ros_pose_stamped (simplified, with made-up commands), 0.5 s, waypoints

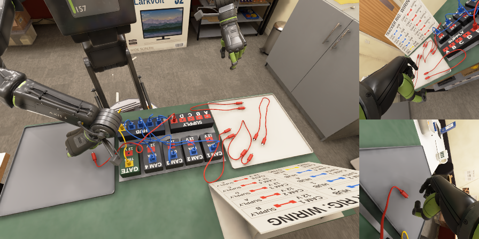R 444 -200 53, -43 -1 -90, 4 -100 0, 14, tips 17 27 106, 17 67 108, 6 44 74, -10 40 66, -21 39 60. L 401 401 204, 3 17 -98, -99 16 0, 39, tips 15 -9 115, 15 -84 116, 6 -44 74, -10 -40 66, -22 -39 60. Base. Camera 812 -51 625, -48 29 -82, 46 89 5
right_pose: {position: {x: 0.4445, y: -0.2005, z: 0.0531}, orientation: {x: 0.975, y: 0.019, z: -0.223, w: 0.002}}
right_gripper: {position: 0.0135}
right_thumb: {thumb_x: 0.0172, thumb_y: 0.0267, thumb_z: 0.1062}
right_index: {index_x: 0.0174, index_y: 0.0668, index_z: 0.1078}
right_middle: {middle_x: 0.0061, middle_y: 0.0436, middle_z: 0.0738}
right_ring: {ring_x: -0.0099, ring_y: 0.0401, ring_z: 0.0658}
right_little: {little_x: -0.0211, little_y: 0.0394, little_z: 0.0597}
left_pose: {position: {x: 0.4014, y: 0.4011, z: 0.2039}, orientation: {x: -0.645, y: 0.760, z: 0.056, w: 0.066}}
left_gripper: {position: 0.0395}
left_thumb: {thumb_x: 0.0148, thumb_y: -0.0095, thumb_z: 0.1151}
left_index: {index_x: 0.0150, index_y: -0.0842, index_z: 0.1163}
left_middle: {middle_x: 0.0062, middle_y: -0.0437, middle_z: 0.0744}
left_ring: {ring_x: -0.0098, ring_y: -0.0400, ring_z: 0.0660}
left_little: {little_x: -0.0217, little_y: -0.0387, little_z: 0.0596}
base: {forward: 0.0000, left: 0.0000, turn_left: 0.000}

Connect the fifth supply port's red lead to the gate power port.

right_pose: {position: {x: 0.4584, y: -0.2010, z: 0.0004}, orientation: {x: 0.975, y: 0.019, z: -0.221, w: 0.002}}
right_gripper: {position: 0.0137}
right_thumb: {thumb_x: 0.0173, thumb_y: 0.0265, thumb_z: 0.1062}
right_index: {index_x: 0.0174, index_y: 0.0669, index_z: 0.1077}
right_middle: {middle_x: 0.0057, middle_y: 0.0439, middle_z: 0.0733}
right_little: {little_x: -0.0208, little_y: 0.0394, little_z: 0.0598}
left_pose: {position: {x: 0.4012, y: 0.4013, z: 0.2033}, orientation: {x: -0.645, y: 0.760, z: 0.056, w: 0.066}}
left_gripper: {position: 0.0396}
left_thumb: {thumb_x: 0.0142, thumb_y: -0.0086, thumb_z: 0.1151}
left_index: {index_x: 0.0150, index_y: -0.0847, index_z: 0.1163}
left_ring: {ring_x: -0.0099, ring_y: -0.0404, ring_z: 0.0654}
left_little: {little_x: -0.0215, little_y: -0.0386, little_z: 0.0595}
base: {forward: 0.0000, left: 0.0001, turn_left: 0.000}
